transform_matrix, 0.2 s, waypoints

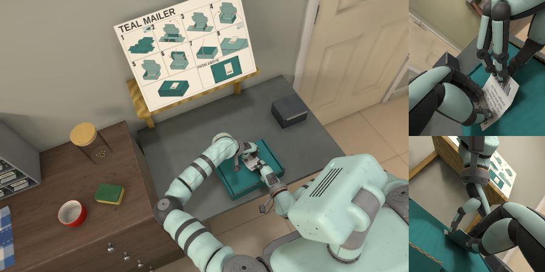R 461 7 854, 77 6 -64, 64 -5 76, 0, tips 12 32 104, 17 42 105, 3 44 106. L 517 11 836, 1 -3 -100, -16 99 -3, 22, tips 11 -22 105, 18 -56 105, 3 -56 105. Base. Camera 21 262 1876, 54 -10 -84, -35 -93 -12
right matrix: -0.015 0.644 0.765 0.461 0.997 -0.049 0.061 0.007 0.076 0.764 -0.641 0.854; gripper: 0.000; thumb: 0.012 0.032 0.104; index: 0.017 0.042 0.105; middle: 0.003 0.044 0.106
left matrix: -0.987 -0.162 0.008 0.517 -0.162 0.986 -0.026 0.011 -0.003 -0.027 -1.000 0.836; gripper: 0.022; thumb: 0.011 -0.022 0.105; index: 0.018 -0.056 0.105; middle: 0.003 -0.056 0.105
base: 0.000 0.000 0.000

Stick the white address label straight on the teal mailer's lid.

right matrix: -0.016 0.644 0.765 0.463 0.997 -0.049 0.061 0.007 0.077 0.763 -0.642 0.855; gripper: 0.001; thumb: 0.012 0.030 0.104; index: 0.017 0.044 0.105; middle: 0.003 0.046 0.106
left matrix: -0.987 -0.161 0.006 0.517 -0.161 0.986 -0.032 0.011 -0.001 -0.033 -0.999 0.830; thumb: 0.015 -0.023 0.105; index: 0.018 -0.057 0.105
